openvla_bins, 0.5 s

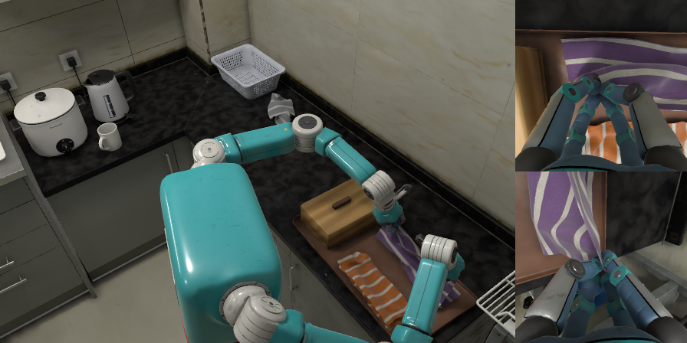R 534 278 1293, 46 41 79, 88 -7 -47, 0, tips 0 -2 123, 8 0 128, 0 6 128, -7 0 128. L 420 169 1454, 39 60 70, 90 -8 -43, 1, tips 0 7 123, 9 0 124, 0 -8 124, -7 0 124. Base. Camera 1259, -7 -72 -69

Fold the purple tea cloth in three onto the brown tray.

153 131 151 132 130 125 0 128 128 128 128 128 128 128 128 128 128 128 128 155 130 151 129 133 123 0 128 128 128 128 128 128 128 128 128 128 128 128 128 128 128
